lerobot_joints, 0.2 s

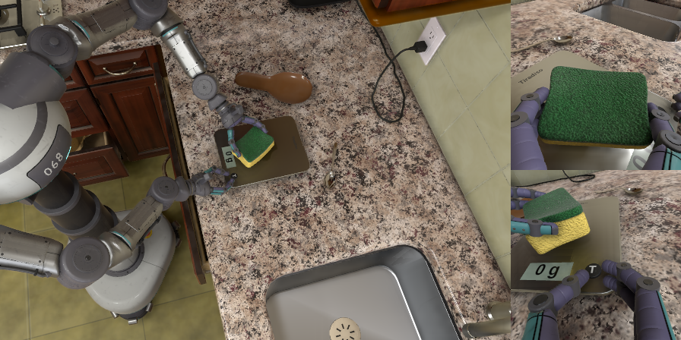R joints 61 -3 78 71 -9 33 4, 390 165 35, 64 66 -41, 68 -72 -11, 11, tips 0 -12 96, 8 10 97, -8 10 97. L joints 61 73 85 100 -41 8 29, 414 267 62, 82 -36 -45, -40 -91 0, 79, tips 0 47 96, 8 -43 96, -8 -45 97. Torso joints 438. Camera 546 -205 978, -10 40 -91, 94 33 5
{"right_j1.pos": 61.0, "right_j2.pos": -2.7, "right_j3.pos": 77.7, "right_j4.pos": 70.9, "right_j5.pos": -9.2, "right_j6.pos": 33.0, "right_j7.pos": 3.6, "right_grip.pos": 13, "right_thumb_x.pos": 0.0, "right_thumb_y.pos": -11.5, "right_thumb_z.pos": 95.9, "right_index_x.pos": 7.6, "right_index_y.pos": 10.5, "right_index_z.pos": 96.9, "right_middle_x.pos": -7.6, "right_middle_y.pos": 10.5, "right_middle_z.pos": 96.9, "left_j1.pos": 61.2, "left_j2.pos": 73.1, "left_j3.pos": 84.7, "left_j4.pos": 100.1, "left_j5.pos": -41.0, "left_j6.pos": 7.8, "left_j7.pos": 29.1, "left_grip.pos": 96, "left_thumb_x.pos": 0.0, "left_thumb_y.pos": 46.5, "left_thumb_z.pos": 95.5, "left_index_x.pos": 7.6, "left_index_y.pos": -43.3, "left_index_z.pos": 96.4, "left_middle_x.pos": -7.6, "left_middle_y.pos": -45.2, "left_middle_z.pos": 96.5, "t1.pos": 437.8}

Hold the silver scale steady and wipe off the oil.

{"right_j1.pos": 60.5, "right_j2.pos": -2.8, "right_j3.pos": 77.7, "right_j4.pos": 70.2, "right_j5.pos": -9.8, "right_j6.pos": 32.6, "right_j7.pos": 3.9, "right_grip.pos": 13, "right_thumb_x.pos": 0.0, "right_thumb_y.pos": -11.4, "right_thumb_z.pos": 96.0, "right_index_x.pos": 7.6, "right_index_y.pos": 10.7, "right_index_z.pos": 97.0, "right_middle_x.pos": -7.6, "right_middle_y.pos": 10.7, "right_middle_z.pos": 97.0, "left_j1.pos": 60.1, "left_j2.pos": 72.9, "left_j3.pos": 85.7, "left_j4.pos": 99.7, "left_j5.pos": -41.9, "left_j6.pos": 7.7, "left_j7.pos": 29.6, "left_grip.pos": 77, "left_thumb_x.pos": 0.0, "left_thumb_y.pos": 42.8, "left_thumb_z.pos": 96.6, "left_index_x.pos": 7.6, "left_index_y.pos": -40.9, "left_index_z.pos": 97.0, "left_middle_x.pos": -7.6, "left_middle_y.pos": -41.2, "left_middle_z.pos": 97.6, "t1.pos": 437.8}
